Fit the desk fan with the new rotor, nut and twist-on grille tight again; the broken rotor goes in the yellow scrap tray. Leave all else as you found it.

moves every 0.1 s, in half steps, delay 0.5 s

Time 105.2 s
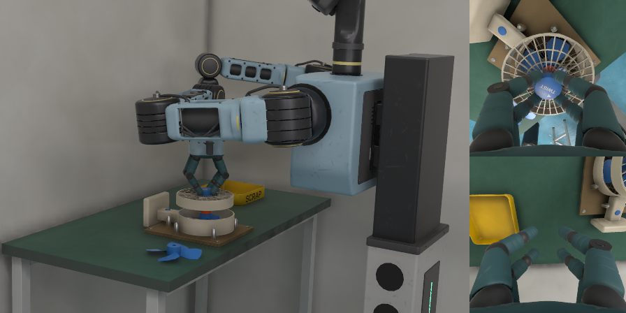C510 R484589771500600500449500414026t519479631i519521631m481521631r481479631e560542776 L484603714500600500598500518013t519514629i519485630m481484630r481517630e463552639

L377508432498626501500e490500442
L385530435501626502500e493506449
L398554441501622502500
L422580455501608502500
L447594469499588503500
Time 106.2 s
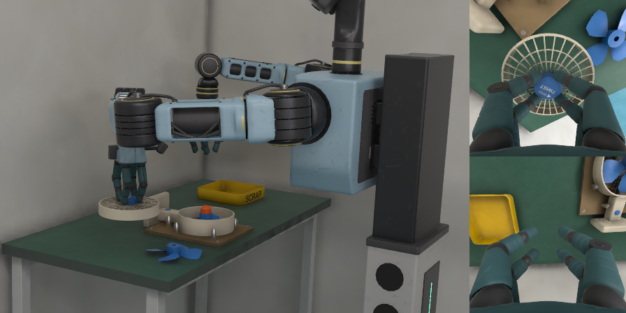C510 R484589771500600500449500414026t519479631i519521631m481521631r481479631e560542776 L441610691501600500530500405013t519514629i519485630m481484630r481517630e458553616

hold
hold
hold
Lt499493497i501514494m501515494r501485494
Lt500501500i500499500m500500499r500499500
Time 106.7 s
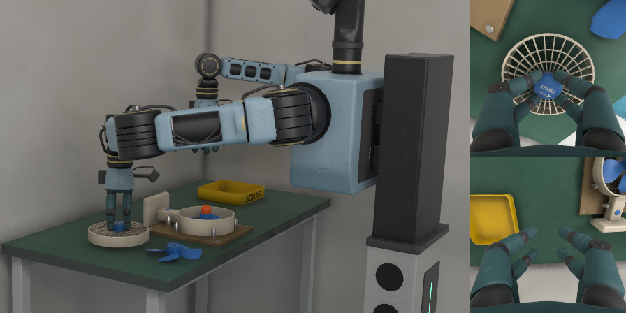C510 R484589771500600500449500414026t519479631i519521631m481521631r481479631e560542776 L438623690500600500510500400013t519514629i519485630m481484630r481517630e458558616

Lt500502500i500498500m500498500r500502500
L501498497t500504500i500496500m500496500r500504500
L501478497502502499500t500509500i500490500m500492500r500509500
L504454499502506499500t499512502i500488501m500489501r500511501
L516424507500528500500t499509502i500490501r500508501
L532410516500554500500t499504501i500496501m500496501r500503501e495460510
L556416528500588500500e497462520
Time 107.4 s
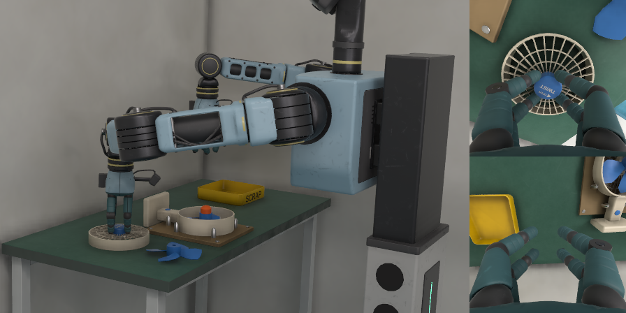C510 R484589771500600500449500414026t519479631i519521631m481521631r481479631e560542776 L438623690499600500510500400018t519517629i519483630m481481630r481519630e458558616

L575432539500612500500e500468532
L592458548499630498500e503482542
L600476553497636499500e506486549
L605490556500640500500
L607494555500640500500
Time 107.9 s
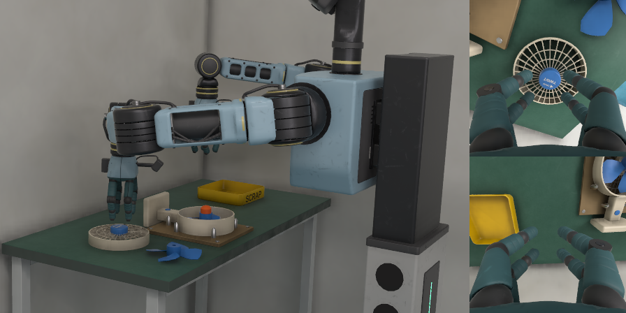C510 R484589771500600500449500414026t519479631i519521631m481521631r481479631e560542776 L442611692500600500487500401040t518528631i519472631m481472631r481528631e458553616

L607498555500640500500
L607498555500640500500
L607500555500640500500e522500569
L607504555500640500500e526496573
L605512554500634500500
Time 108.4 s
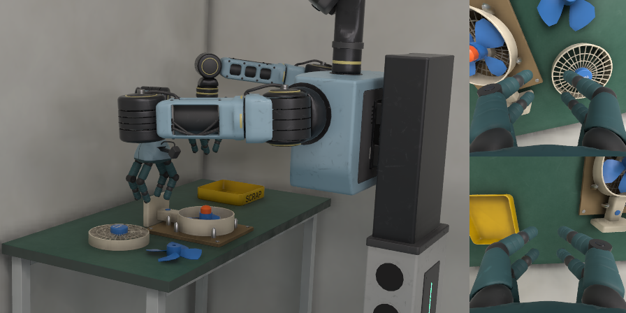C510 R484589771500600500449500414026t519479631i519521631m481521631r481479631e560542776 L458606701500600500420500440040t518528631i519472631m481472631r481528631e458550623

L599522550501624497500
L577536539501596497500
L552550525502566499500
L528554513
L512548504502516499500
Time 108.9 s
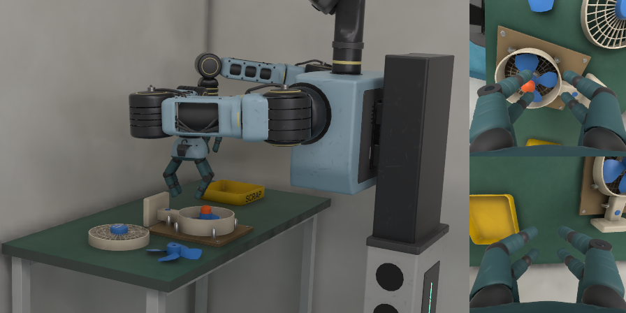C510 R484589771500600500449500414026t519479631i519521631m481521631r481479631e560542776 L480606713499600499407499537040t518528631i519472631m481472631r481528631e463550639

L504532499
hold
L501506497
hold
hold
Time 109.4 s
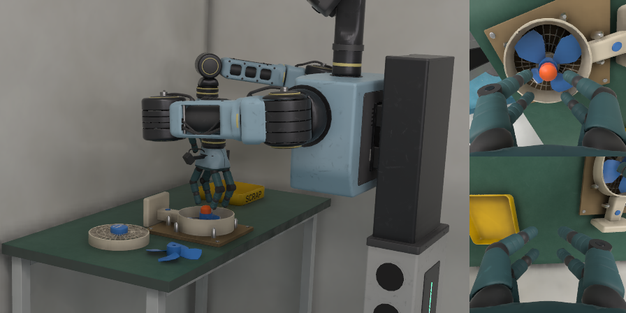C510 R484589771500600500449500414026t519479631i519521631m481521631r481479631e560543776 L491615719500600500433500574040t518528631i519472631m481472631r481528631e467554646

hold
L502498499t500494500i500506500m500506500r500494500
L500498500501498502500t500488500i500512500m500512500r500488500
Lt500488500i500512500m500512500r500488500
Lt500497500i500505499m500506499r500494499
L501498497t500488495i500520492m500520492r500480492
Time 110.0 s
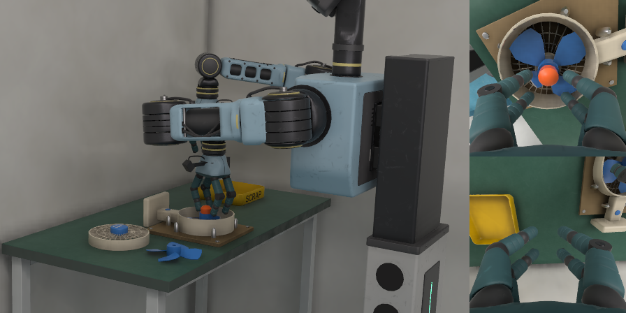C510 R484589771500600500449500414026t519479631i519521631m481521631r481479631e560543776 L491617719500600500434500575040t518528631i519472631m481472631r481528631e467556646

L501498497500498500500t500477488i500536479m500533480r500466480
L499498498500490500500t500471483i500542471m500537473r500463473
L498496501500480500500t501473485i500541472m500527480r500473480
L496496501500466500500t501472485i500543471m500528480r500472479
L496496501500454500500
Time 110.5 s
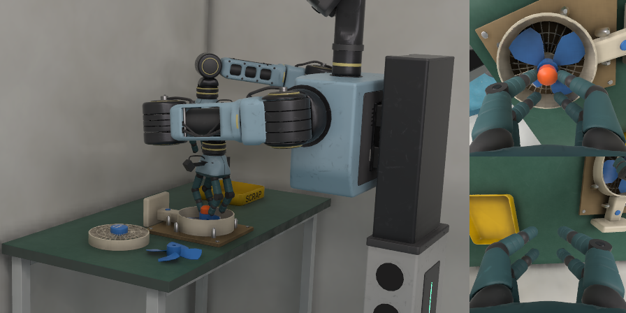C510 R484589771500600500449500414026t519479631i519521631m481521631r481479631e560543776 L491617719500600500433500574022t518519631i519481631m481483631r481516631e467555646

L494498502500444500500
L494498502500440500500
L494498500501454502500
L497498499501472502500
Li500542472m500527480r500473480
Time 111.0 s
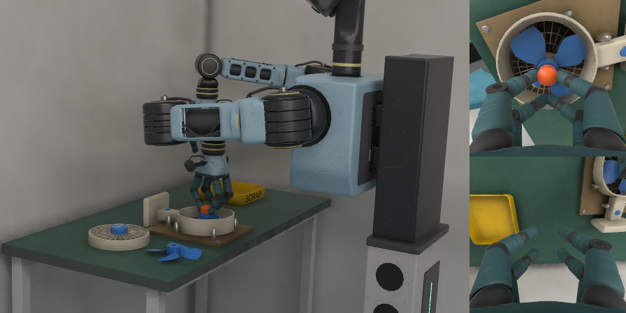C510 R484589771500600500449500414026t519479631i519521631m481521631r481479631e560543776 L490617720500600500423500564018t518516630i519482630m481495626r481505626e468556647

hold
hold
hold
L497496499500478500500t500473486i500541473m500526481r500473481
L493496498500452500500t500477489i500537478m500522486r500478486
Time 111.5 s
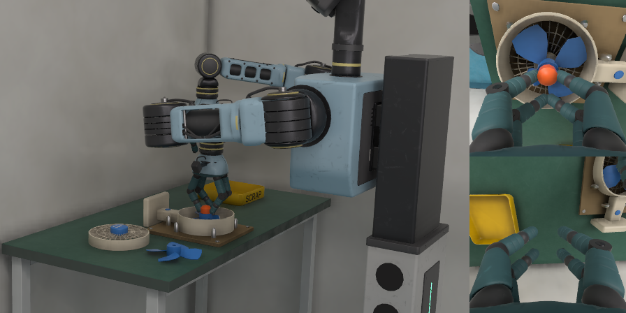C510 R484589771500600500449500414026t519479631i519521631m481521631r481479631e560543776 L489617720500600500409500541018t519516630i519483630m481495626r481505626e468557647

L487496499500414500500t500479491i500533482m500519489r500481489e500500500
L482496498501384502500t500481492i501531484m500516491r500483490e499500496
L479498495501364502500t500483493i501528486m500514492r500486492e497504493
L477498492501356502500t500484494i501526488m500512494r500488494e496508491
L480498486500352500500t500485495i501524490m500510495r500489495e494506490
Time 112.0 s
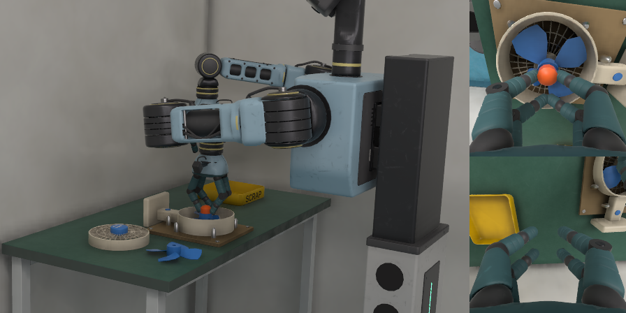C510 R484589771500600500449500414026t519479631i519521631m481521631r481479631e560543776 L489617720500600500406500533018t519517630i519482630m481495626r481505626e468557647

L480498482500350500500t500486495i501523490m500509495r500490495
L485498478500350500500t500487495i501522490m500508496r500491495
L489498476500350500500t500488496i501520492m500506497r500493497
L492498475500352500500t500489496i501519492m500505497r500494497
L496498474500352500500i501518493m500505498r500495498
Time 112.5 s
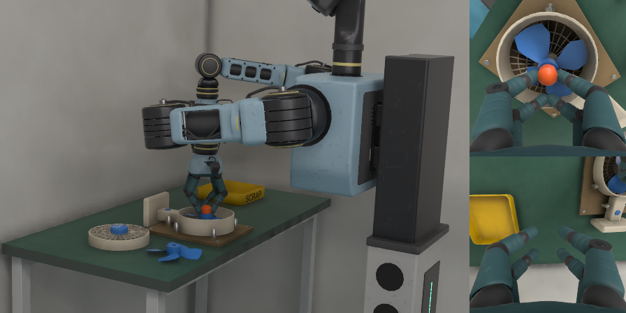C510 R484589771500600500449500414026t519479631i519521631m481521631r481479631e560542776 L485617720499600500413499451019t519517630i519482631m481494627r481506627e467558645

L503498473500352500500t500490497i501518493m500504498r500496498e493510481
L507498474500350500500i501517493
L512498476501350502500i501517493
L515498477501350502500i501517494m500504499r500496498
L519498482500350500500t500491497i502516494m500503499r500497498
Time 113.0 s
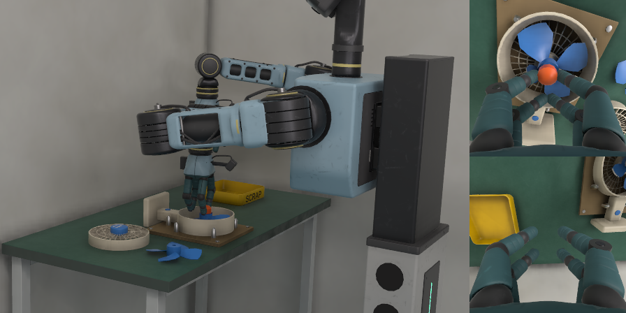C510 R484589771500600500449500414026t519479631i519521631m481521631r481479631e560543776 L483617716500600500484500401019t519517630i519482631m481494627r481506627e466559642

L522498485502350499500i502516494e502518493
L524498491502350499500i502515494m500503499r500497499
L526498494500350500500i502515494m500502499r500498499
L525498499500350500500i502515494
L523498504500354500500t499492498i502515495
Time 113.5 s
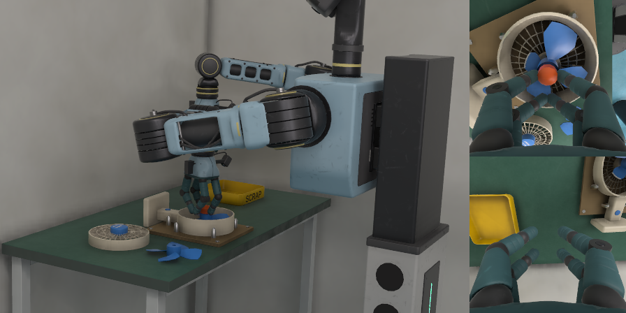C510 R484589771500600500449500414026t519479631i519521631m481521631r481479631e560543776 L485617712499600499580500440020t519517631i519482631m481493627r481506627e465563638

L519498505501370502500i502515495
L516498507501392502500i502515494e511512513
L510498505501428502500i502514495m500501499r500498499
Lt500492498i502513496r500499500
Lt501493498i502512496m500500501
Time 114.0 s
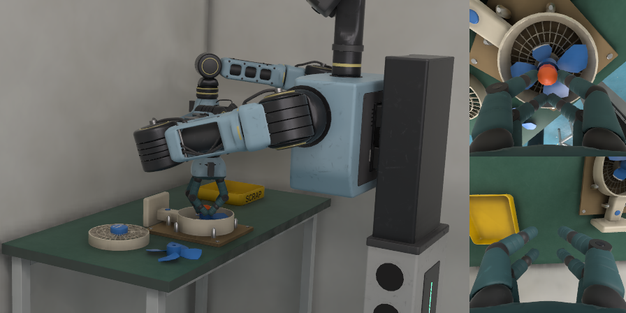C510 R484589771500600500449500414026t519479631i519521631m481521631r481479631e560543776 L489617711500600500594500535020t519518631i519482631m481493627r481507627e466567639

L503498497500494500500i502512496r500500501
Li502512496m500499500
Lt500494498i502510496m500499500r500501500
Lt500495498i502509497m500498500r500502500
Lt500497499i502507498
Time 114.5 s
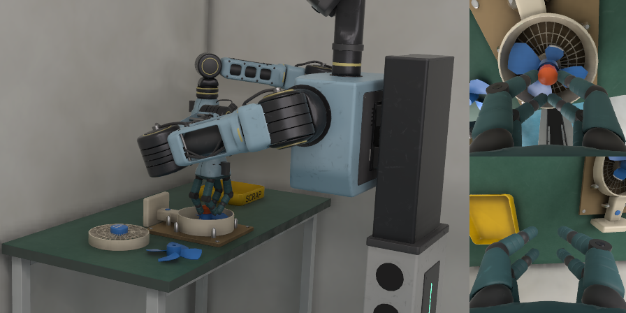C510 R484589771500600500449500414026t519479631i519521631m481521631r481479631e560543776 L491617713499600500567501574020t518518631i519482631m481493627r481507628e468569640

Lt500499500i501502499m500500501r500500501
L500498496500506500500t500501500i500499500m500500499r500500501
L498498494500522500500t500503500i500497500m500498500r500502500
L493498492500546500500t500505500i500495500m500495500r500505500
L487500490500584500500t500509500i500491500m500486502r500514501
L481500490500618500500t500505500i500495500m500486502r500514502
L477500492500642500500m500489502r500512502
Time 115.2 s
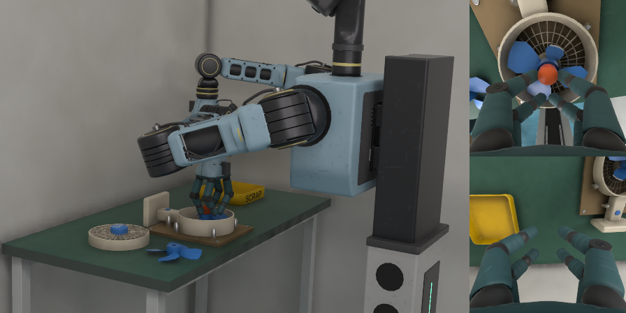C510 R484589771500600500449500414026t519479631i519521631m481521631r481479631e560543776 L491617713500600500566501575022t519519631i519481631m481491629r481509629e468569640

L476498494500652500500r500507501e486470492
L476498499500656500500m500496501
L476498505500658500500
L478498511499658498500
L480498514499658498500r500501500
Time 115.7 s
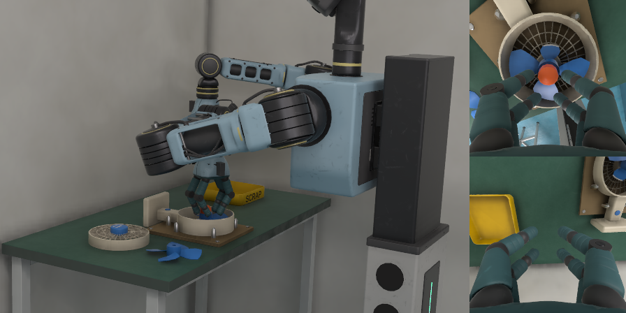C510 R484589771500600500449500414026t519479631i519521631m481521631r481479631e560543776 L489617712499600499588501547037t519527631i519473632m481480630r481519630e467568639

L486498518500658500500
L489498521500658500500e505480519
L496498523500660500500e507478523
L500500523500660500500e508478527
L505500524500660500500
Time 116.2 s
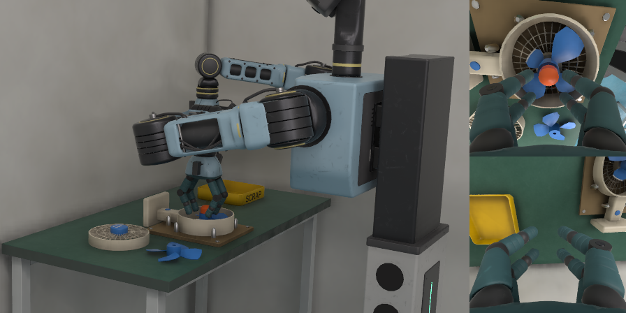C510 R484589771500600500449500414026t519479631i519521631m481521631r481479631e560543776 L484617712500600500580500440037t519527631i519473631m481474631r481526631e465563639

L511498522500658500500
L515498518500658500500
L520498514500658500500
L523498510500658500500e508488516
L526500505500658500500e507490512
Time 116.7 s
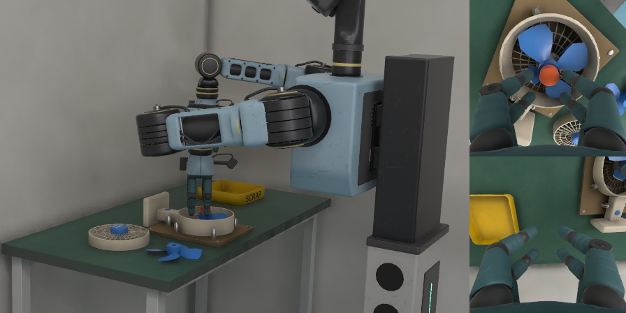C510 R484589771500600500449500414026t519479631i519521631m481521631r481479631e560543776 L483617716500600499498499400037t519527631i519473631m481474631r481526631e466559642

L526500501500658500500e504486511
L526500496500658500500
L525498488500658500500
L524498484500658500500
L520498479500658500500
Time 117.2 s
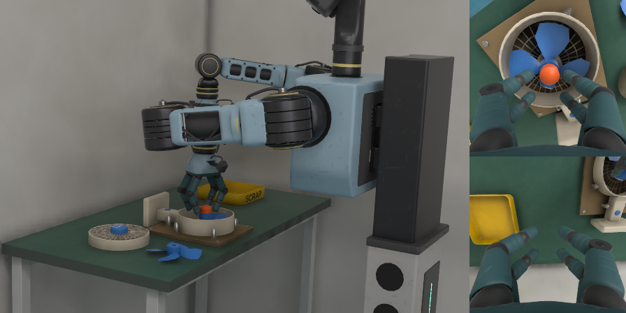C510 R484589771500600500449500414026t519479631i519521631m481521631r481479631e560543776 L485617720500600500412499452037t519527631i519473631m481474631r481526631e468558646

L517498476500656500500e493492488
L510498477500638500500e492488490
L507498480500614500500
L503500486500576500500
L501498491
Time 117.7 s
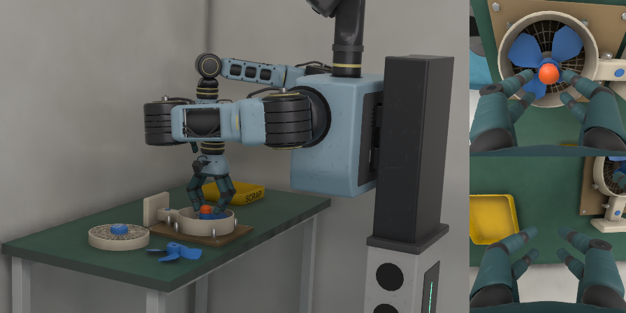C510 R484589771500600500449500414026t519479631i519521631m481521631r481479631e560543776 L491617719499600500421500561037t519527631i519473631m481474631r481526631e467556647

hold
hold
hold
hold
L499500498t500494500i500506500m500506500r500494500
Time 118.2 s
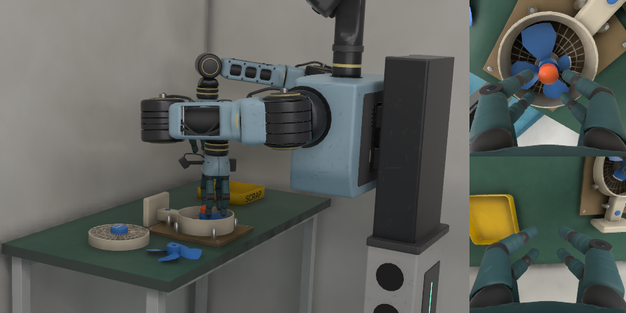C510 R484589771500600500449500414026t519479631i519521631m481521631r481479631e560543776 L492617716499600500489500599037t519527631i519473631m481474631r481526631e466554644

L498500501497498499500t500489500m500510500r500490500
Lt500495500i500506500m500505500r500495500
Lt500495500i500506500m500505500r500495500
L501498497500500500500t500497499i500504499m500503499r500497499
L499498498500496500500t500489496i500516494m500515495r500485495
L498498501500476500500t500482493i500526488m500525489r500476489
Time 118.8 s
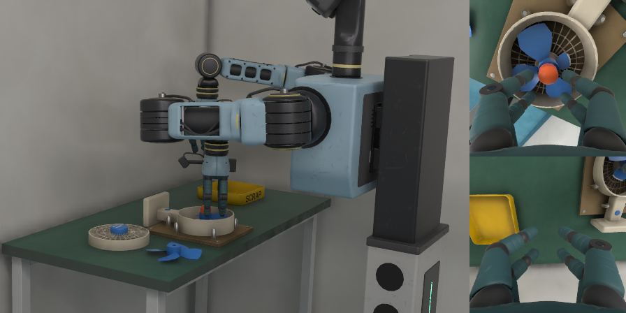C510 R484589771500600500449500414026t519479631i519521631m481521631r481479631e560543776 L492617716500600500493500600035t519525631i519474631m481475631r481525631e466554644

L498498505500450500500t500481492i500528486m500524488r500477488
L495498510501412502500i500526488m500514493r500486493
L492498514501380502500t500485494i500523490m500508496r500491496
L489498515501358502500t500488496i500520493m500506498r500494498e508508510
L484498515501348502500t500489496i500517494m500504499r500496499e507506508
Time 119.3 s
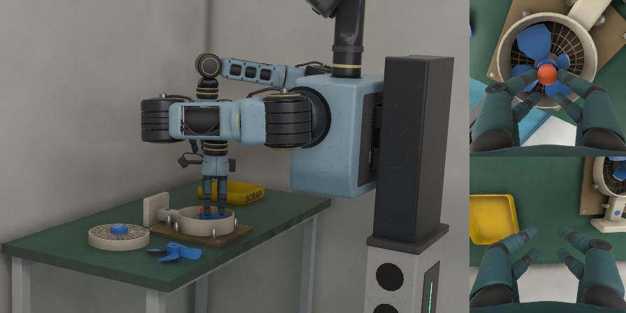C510 R484589771500600500449500414026t519479631i519521631m481521631r481479631e560543776 L492617716500600499492501600020t519517631i519481631m481489629r481511629e466554645

L480498510501344502500t500490496i500515494m500502499r500498499e505502509
L479498506501342502500t500491498i500513496m500501500r500499500
L477498500500342500500t500492497i500512496m500499500r500501500
L477498496500342500500t500493498i500511497m500498501r500502501
L477498492500342500500t500494498i500509497m500497501r500503501e495510487
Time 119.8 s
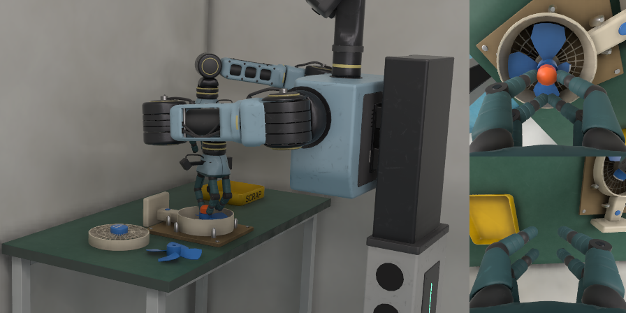C510 R484589771500600500449500414026t519479631i519521631m481521631r481479631e560543776 L491617719500600499440501580019t519517631i519481631m481494627r481506627e467556646

L478498487501342502500i500508497m500497501r500503501e494504490
L483498483501342502500t500495499i500508498m500497501r500503501
L485498478501342502500
L489498476500342500500t500493498i500510497m500501500r500499500
L494498474500344500500
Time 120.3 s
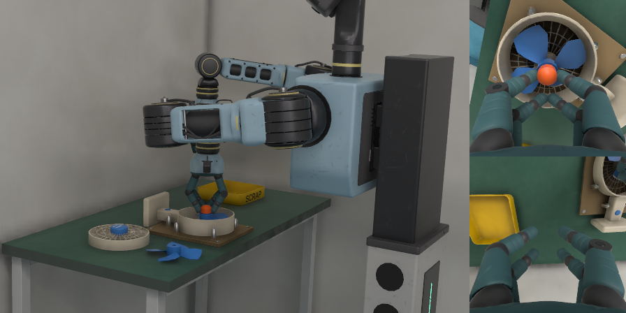C510 R484589771500600500449500414026t519479631i519521631m481521631r481479631e560543776 L486617720500600499402500478020t518517631i519481631m481492628r481508628e467557646

L499498475500342500500i500509497m500501500r500499500e492512479
L504500473500342500500t500494498i500508497m500499500r500501500e493510481
L510498475500342500500i500507498m500498501r500502501
L513498478500342500500t500495498i500506498m500497501r500503501
L518498480500342500500
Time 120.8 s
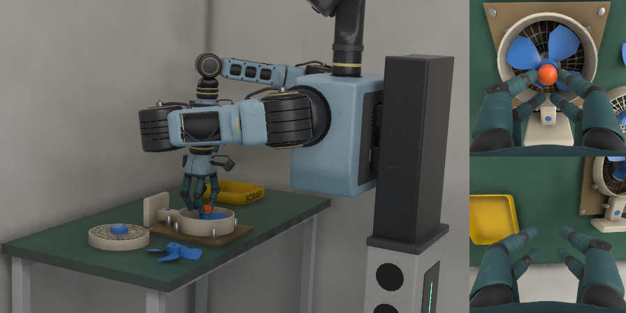C510 R484589771500600500449500414026t519479631i519521631m481521631r481479631e560543776 L483617717500600500460500408021t518518632i519481631m481490629r481511629e466558643

L519498484500342500500i500507498m500499500r500501500e501520491
L524498489500342500500t500493498i500510497m500502499r500498499e504518499
L525498492498342501500t500491498i500513496m500505498r500495498e506516504
L525498499498342501500t500490497i500514495m500506497r500494497
L525498503500346500500t500491497m500504498r500496498
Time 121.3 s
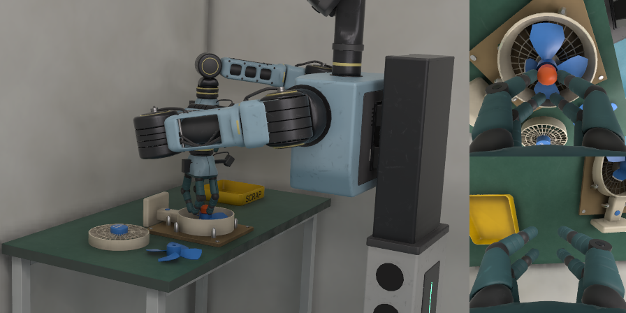C510 R484589771500600500449500414026t519479631i519521631m481521631r481479631e560543776 L484617713500600500560500420021t518517631i519481631m481489629r481511629e465561639

L521500505501362502500t500493497i499511496m500501500r500499500
L517500506501386502500t500494498i499509497m500497501r500502501
L510498505500424500500i499508497r500503501
L504498500500458500500i499509497m500497501r500503501
Li499510497m500499500r500501500
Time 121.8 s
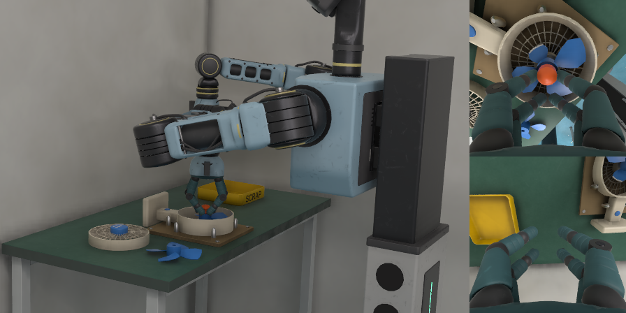C510 R484589771500600500449500414026t519479631i519521631m481521631r481479631e560543776 L488617711500600499599500512020t518517631i519481631m481492628r481509628e465565639

Lt500492498i499513496m500502500r500498500
L501498497t500492497i499513495m500504499r500496499
Li499513496
Lt500494498i499509497m500501500r500499500
Lt500498499i500503499m500499500r500501500
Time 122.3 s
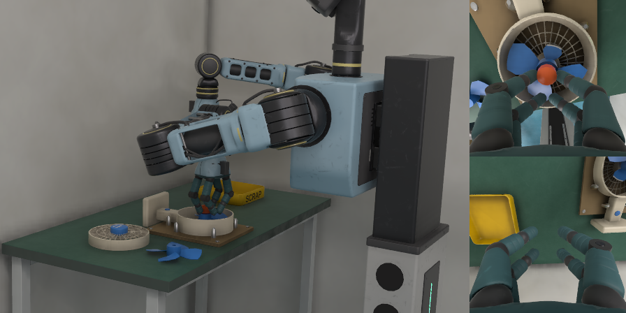C510 R484589771500600500449500414026t519479631i519521631m481521631r481479631e560543776 L491617713500600499567500574021t518517631i519480631m481490628r481510628e467569640

L501498497500504500500t500501500i500499500m500497500r500503500
L498498494500522500500t500503500i500497500m500495500r500505500
L495500491500546500500t500505500i500495500m500494501r500506501e493488494
L489500489500586500500t500509500i500491499m500487502r500513502e489482489
L482500488502620499500t500507500i500495499m500487502r500513502e487476488
L479498489502644499500i500499500m500489502r500511502
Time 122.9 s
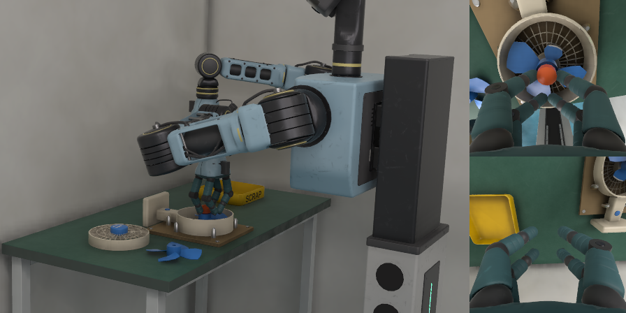C510 R484589771500600500449500414026t519479631i519521631m481521631r481479631e560543776 L491617713500600499566500575022t518517631i519480631m481492628r481508628e467569640

L476498492502656499500
L476498499500660500500m500496501
L475498503500662500500r500502501
L478498511500662500500e497476510
L480500514500662500500e499478509
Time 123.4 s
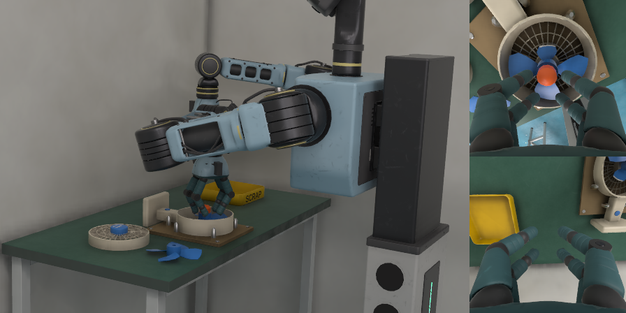C510 R484589771500600500449500414026t519479631i519521631m481521631r481479631e560542776 L488617711500600500596500529038t518527631i519472631m481477630r481523630e466565639

L484500519500662500500e502476516
L488498520499662498500
L493498522500662500500
L500498523502662499500
L507500523502662499500
